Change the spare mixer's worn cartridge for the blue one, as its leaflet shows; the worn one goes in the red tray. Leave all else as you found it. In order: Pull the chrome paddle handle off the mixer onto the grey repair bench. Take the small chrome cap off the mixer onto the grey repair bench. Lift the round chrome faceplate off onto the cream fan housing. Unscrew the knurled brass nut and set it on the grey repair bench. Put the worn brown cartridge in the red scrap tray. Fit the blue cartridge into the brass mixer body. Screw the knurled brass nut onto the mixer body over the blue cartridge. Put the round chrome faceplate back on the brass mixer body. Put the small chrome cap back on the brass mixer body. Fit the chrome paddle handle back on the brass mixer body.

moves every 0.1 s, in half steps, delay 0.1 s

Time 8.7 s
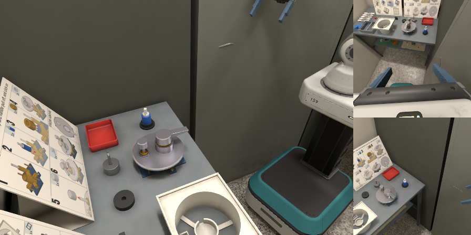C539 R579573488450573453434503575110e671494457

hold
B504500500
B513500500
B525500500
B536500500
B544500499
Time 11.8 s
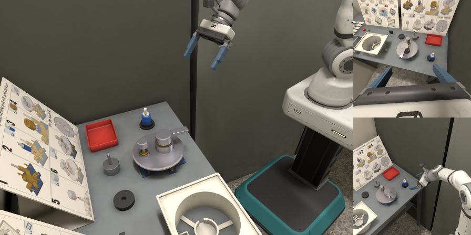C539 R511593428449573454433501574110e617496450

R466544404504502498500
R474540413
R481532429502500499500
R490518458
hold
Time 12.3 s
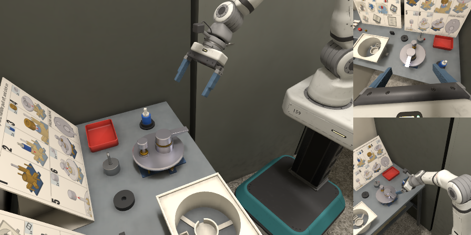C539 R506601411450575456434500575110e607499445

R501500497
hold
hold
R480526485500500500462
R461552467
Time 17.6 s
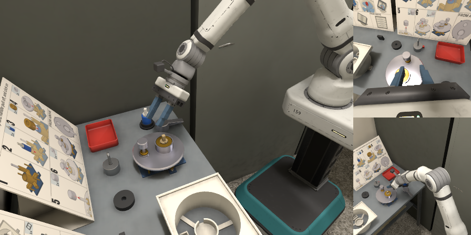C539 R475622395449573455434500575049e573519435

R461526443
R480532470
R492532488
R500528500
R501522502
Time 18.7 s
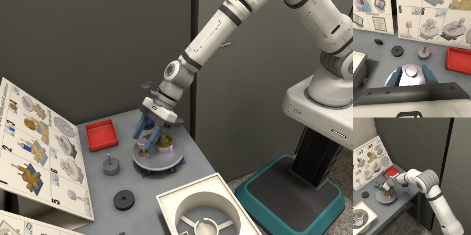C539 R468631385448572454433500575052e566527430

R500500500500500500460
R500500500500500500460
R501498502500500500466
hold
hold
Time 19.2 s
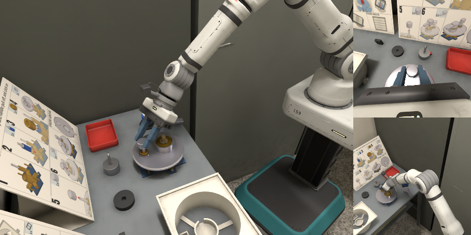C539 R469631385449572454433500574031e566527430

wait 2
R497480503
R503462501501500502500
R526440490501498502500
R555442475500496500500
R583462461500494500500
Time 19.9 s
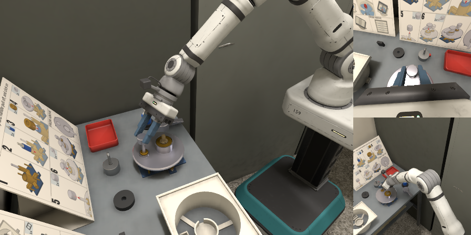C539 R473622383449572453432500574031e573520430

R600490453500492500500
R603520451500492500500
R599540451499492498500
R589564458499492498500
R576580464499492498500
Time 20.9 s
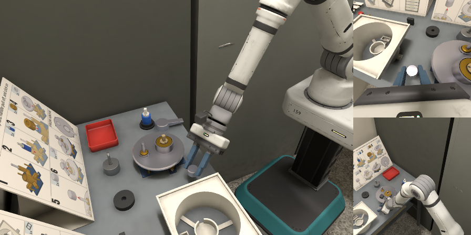C539 R507649368455572448425500566031e573524417

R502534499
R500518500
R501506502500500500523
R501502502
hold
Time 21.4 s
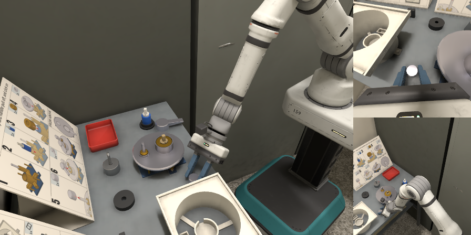C539 R507653368454572448425500566031e570527416

hold
hold
hold
hold
hold
R500480500
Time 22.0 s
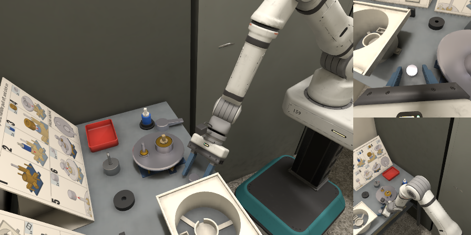C539 R507653368455572448425500566054e570527416

R500458500
R500432500
R500416500500500500526
R500406500
R497404503
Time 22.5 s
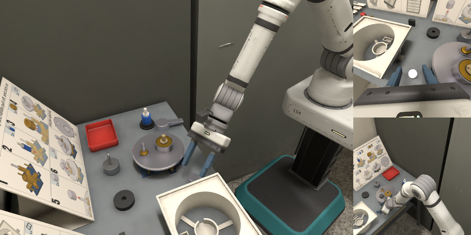C539 R507634368455572448425500566065e580517421

R484410518500502500500
R465422535502506499500
R448446556502510499500
R436468568501510497500
R431492575501510497500
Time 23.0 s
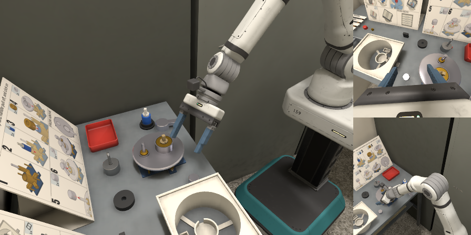C539 R498620377452573451428500570080e586510429

R431510575502510499500
R441534564502510499500
R453556552502508499500
R472572530502506499500
R488574512
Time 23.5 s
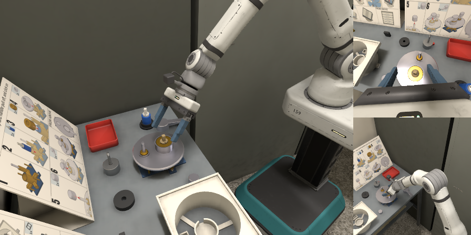C539 R484632392450574455434500575080e575518433

R501560502
R502540499
R500520500
hold
hold
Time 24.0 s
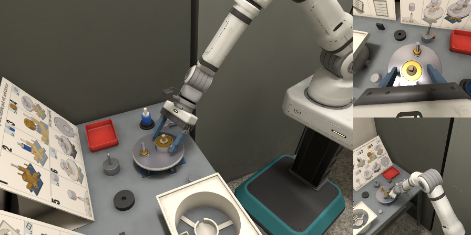C539 R484639392450574456434500575080e570523432

R503498501500500500460
R503498501500500500460
R500498500500500500460
R500500500500500500460
R500500500500500500460
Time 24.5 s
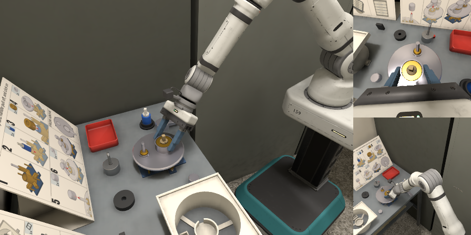C539 R484639392450574456434500575058e570522432

R500500500500500500490
R500500500500500500490
R500500500500500500490
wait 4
R500482500
R500458500
R500422500
R502404495
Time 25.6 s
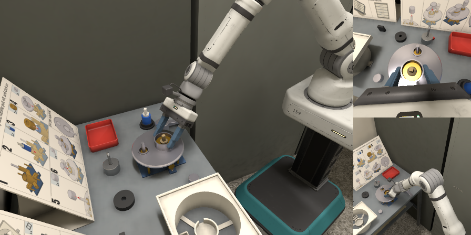C539 R484629392450574456434500575058e574519433

R508416464499494503500
R518444428498490501500
R524474402500488500500
R526486396500488500500
R529496395500486500500
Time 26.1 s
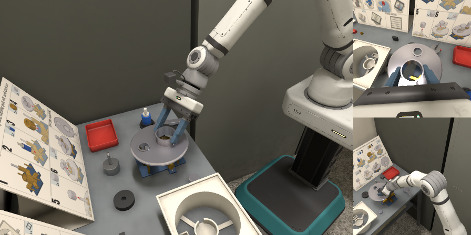C539 R490619372454574452428500569058e582514427

R529500395500486500500
R527506394500486500500
R526510396498486501500
R526518403498488501500
R524526412498488501500
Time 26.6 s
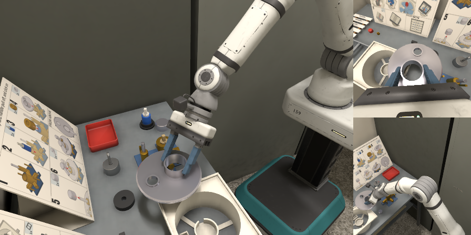C539 R496622349459574447421500561058e581518415

R519532435500490500500
R511534460500492500500
R505532482
R502528495
R500516500
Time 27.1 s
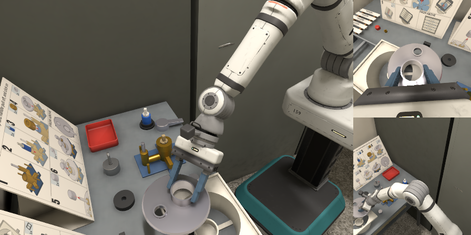C539 R499630339462574445418500557058e578523409

R501508502500500500522
hold
hold
hold
hold
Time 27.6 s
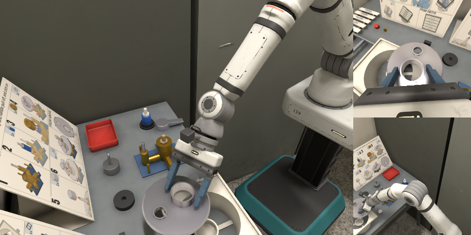C539 R499631339462574445418500557080e578524409

hold
hold
hold
R500484500
R500466500
R500444500
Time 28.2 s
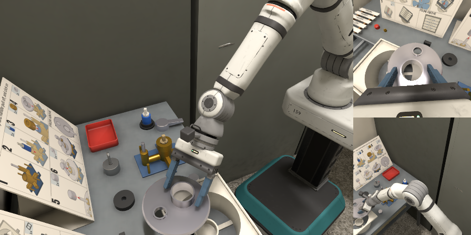C539 R499627339462575445418500557080e579523409

R500436504500500500486
R494448525506504495500
R487466550514506487500
R480480568519510483500
R477492585523512479500
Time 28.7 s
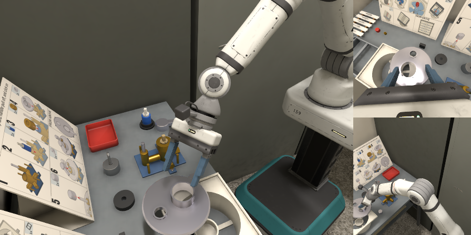C539 R496617349466582454420501560066e583517415

R476500598526514475500
R474506608528514474500
R474512608528514474500
R475520605528514474500
R476528603528514474500
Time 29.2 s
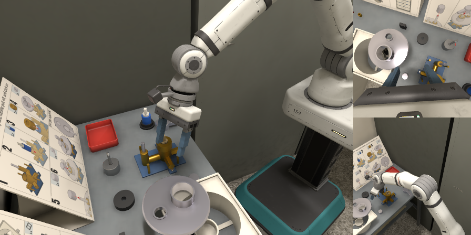C539 R490619372480595475428503569066e577520421

R477536600528514474500
R480546592527512477500
R485558570525512478500
R493560547520510482500
R497540523512506488500
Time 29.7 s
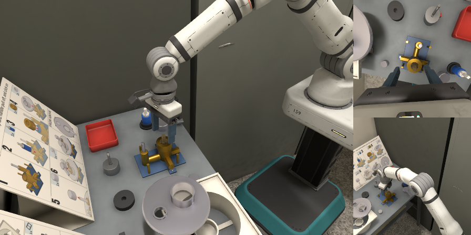C539 R485631392498600498436500577066e565531422

R501516508
hold
hold
hold
hold
R501520497
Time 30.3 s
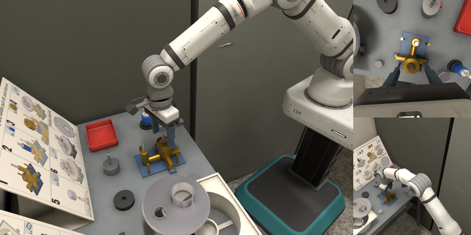C539 R485633393500600500436500577066e563532422

R501538497
R501544497502500499500
R502532499
R502516499
hold
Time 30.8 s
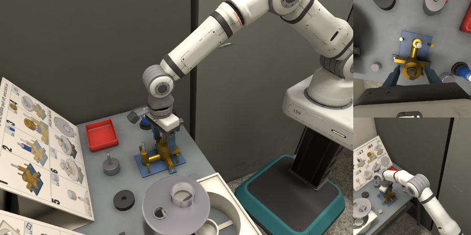C539 R486641393500600501436500577066e561536420

hold
R500500500500500500460
R500500500500500500460
R500500500500500500460
R501500502500500500460
R501500502500500500460
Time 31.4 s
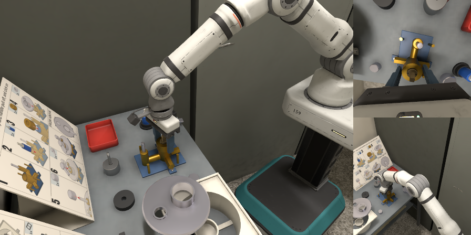C539 R486641393500600500436500577049e561536420

R501500502500500500490
R501500502500500500490
R501500502500500500490
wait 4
R501500502500454500500
R503498501500410500500
R503498501500384500500
R503498501499382498500
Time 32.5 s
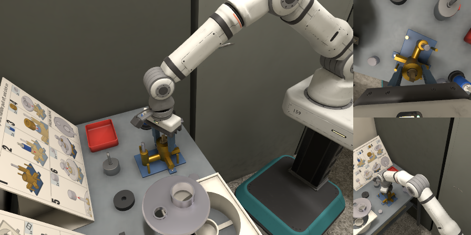C539 R486641393500600500408499539049e561536420

R503498501499380498500
R503498501501380497500
R503498501501380497500
R503498501501382497500
R504498500501382497500
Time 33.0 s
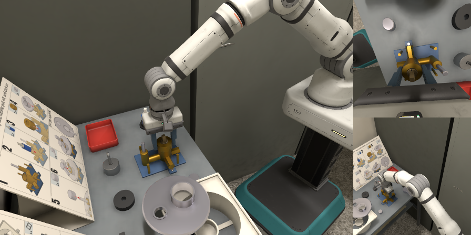C539 R486641393499600500419499441049e562535420

R505498502503382497500
R505498502503382497500
R503498503503382497500
R503498503503382497500
R503498503505382496500
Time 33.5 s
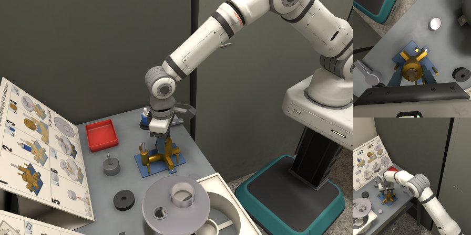C539 R486641393499600499508499400049e562535421

R503498503505382498500
R503498503504382498500
R503500503504382498500
R502500504504382498500
R502500504502382499500
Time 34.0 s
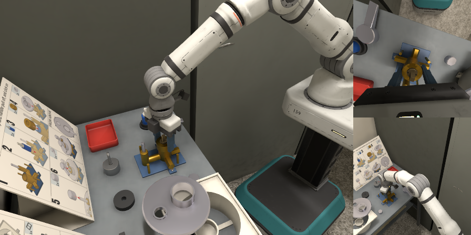C539 R486641393500600499584500446049e561535421

R502500504502382499500
R502500504502382499500
R502500504502380499500
R502500504502380499500
R502500504502382499500
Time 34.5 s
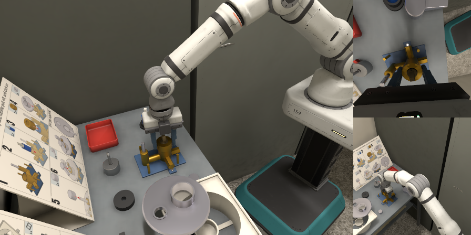C539 R486641393500600500590500544049e561535421

R501500502502382499500
R501500502502382499500
R501500502502382499500
R501500502501390497500
R501500502504428498500
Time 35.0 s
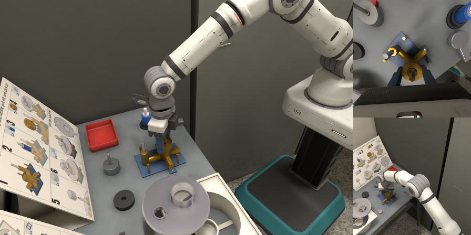C539 R486641393499600499501501600049e562535421

R501500502502468499500
hold
hold
hold
R501500502502502499513
hold
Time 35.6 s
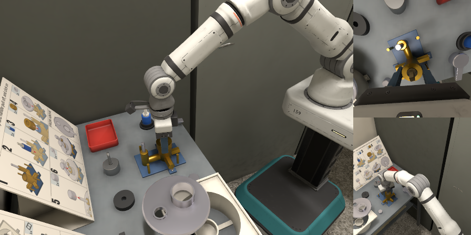C539 R486641393499600499487501599049e561535421

hold
R500498500502500499500
hold
hold
R500500500500524500500
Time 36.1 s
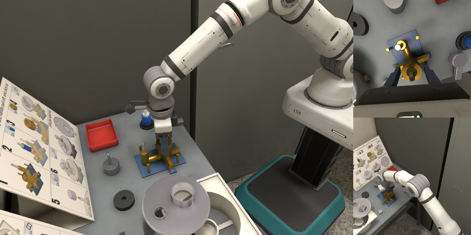C539 R486641393500600500488500599062e561536420

R500500500501568502500
R500500500501604502500
R501500502501618502500
R501500502501620502500
R500500500501620502500
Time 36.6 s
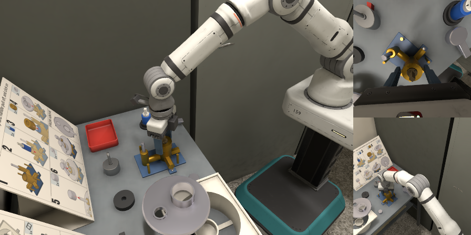C539 R486641393500600501555500584062e561536420

R500498500499620503500
R500498500498620501500
R501498502500620500500
R500500500500620500500
R500500500501620502500
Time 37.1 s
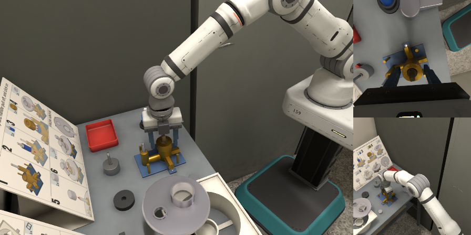C539 R486641393500600500599500485062e561536420

R500500500501620502500
R500500500501620502500
R500500500501620502500
R500500500499620503500
R502498499499620503500
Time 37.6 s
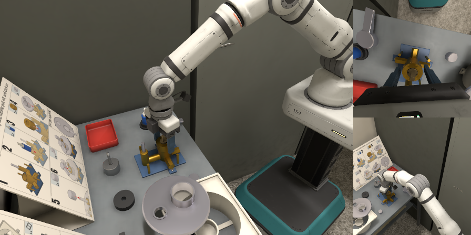C539 R486641393500600501546501411062e561536420

R500498500498620501500
R500500500500620500500
R501500502500620500500
R502500499501620502500
R500498500499620503500
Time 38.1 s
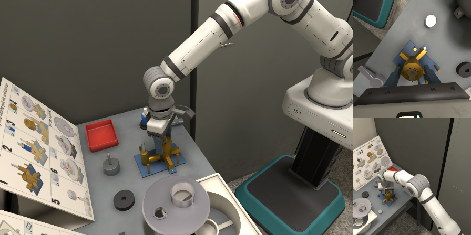C539 R486641393500600501447501415062e561536420

R500500500499620503500
R501500502500596500500
R500500500500552500500
hold
hold
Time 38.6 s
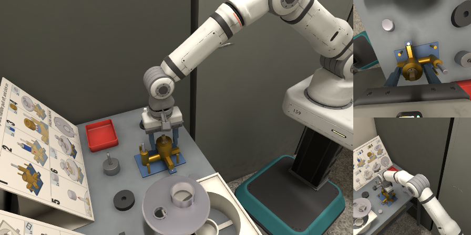C539 R486641393500600500403500474062e561536420

R501498502500498500460
R501498502500500500460
R500500500500500500460
R502500499500500500460
R502500499500500500460
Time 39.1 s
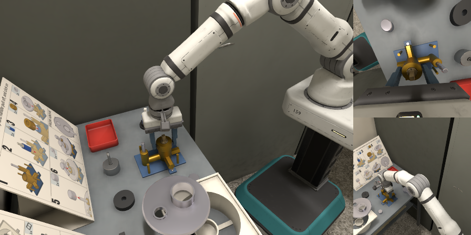C539 R486641393500600500404500474050e561536420

R502500499500500500490
R502500499500474500490
R502500499500430500490
R502500499500394500500
R502500499501382497500
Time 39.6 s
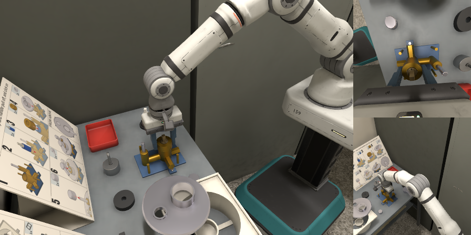C539 R486641393499600500421500439050e561535420

R502500499501380497500
R503500501501378497500
R503500501501378497500
R503500501501380497500
R503500501503380497500
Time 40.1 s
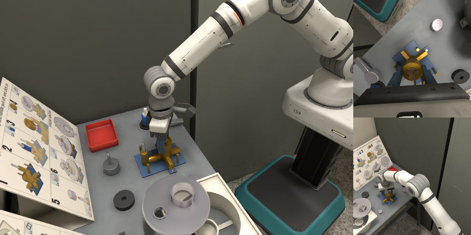C539 R485641393499600500503500400050e562535421

R503500503503380497500
R503500503502380499500
R502500504502380499500
R502500504502378499500
R502500504502378499500
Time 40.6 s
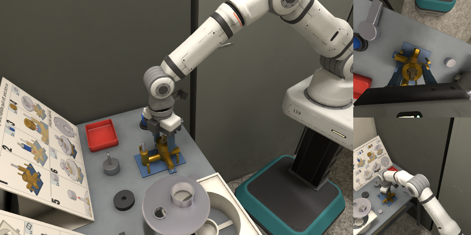C539 R486641392500600500587500451050e561536420

R502500504502380499500
R500500504501380497500
R500500504501380497500
R500500504501380497500
R500500504501380497500
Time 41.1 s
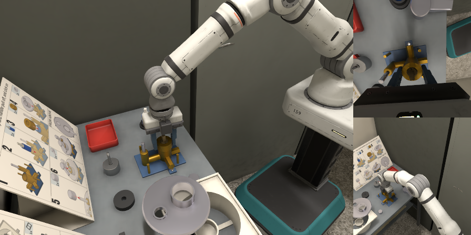C539 R486641392499600500581501559050e562535420

R500500504502380499500
R499500503502380499500
R499500503502380499500
R499500503502404499500
R499500503504448498500
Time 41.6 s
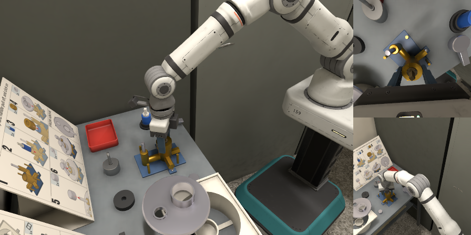C539 R486641393499600499501501600049e562535421

hold
hold
R498500501503500501512
hold
hold
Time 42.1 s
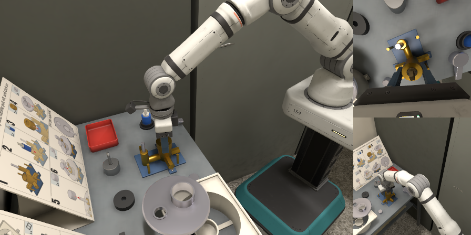C539 R486641393500600500487500599053e562535420

hold
R501498502500508500500
R501498502500546500500
R501498502500590500500
R500500500501614502500
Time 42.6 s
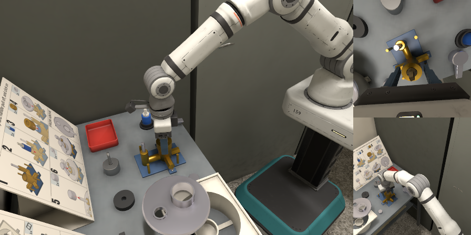C539 R486641393500600500517500599062e562535420

R500500500501620502500
R500500500501620502500
R500500500501620502500
R500500500501620502500
R500500500498620501500
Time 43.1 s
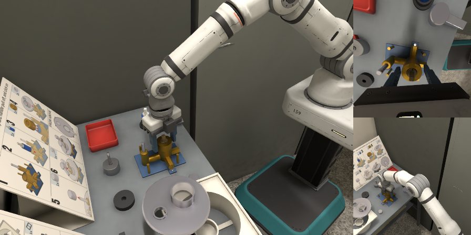C539 R486641393500600501589500545062e562535420

R500498500498620501500
R500498500501620502500
R500498500501620502500
R500500500501620502500
R501500502500620500500
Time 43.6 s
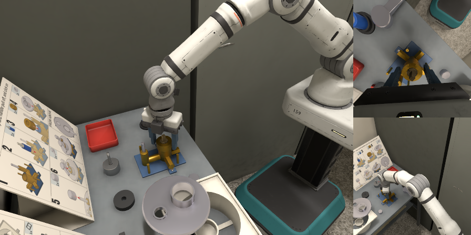C539 R486641393500600501584501446062e562535420

R500500500500620500500
R500500500499620503500
R500500500499620503500
R500498500501620502500
R500500500500620500500
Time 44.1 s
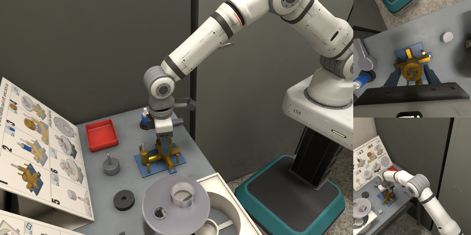C539 R486641393500600501486500401062e561535420

R500500500501620502500
R501500502499620503500
R500498500499620503500
R500500500498612501500
R500500500500574500500
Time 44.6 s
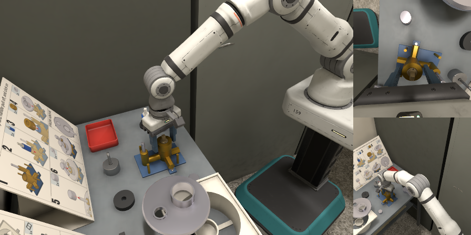C539 R486641393500600500412500453062e561535420

hold
hold
R500498500500500500460
R500498500500500500460
R500500500500500500460
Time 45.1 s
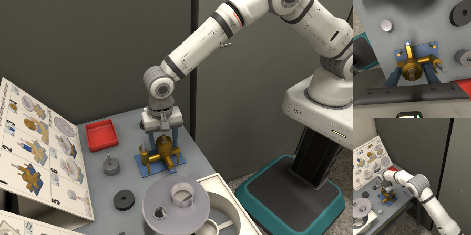C539 R486641393500600500404500474055e561536420

R500500500500500500460
R500500500500500500460
R500500500500500500490
R500500500500492500490
R500500500500454500490
R500500500500410500500
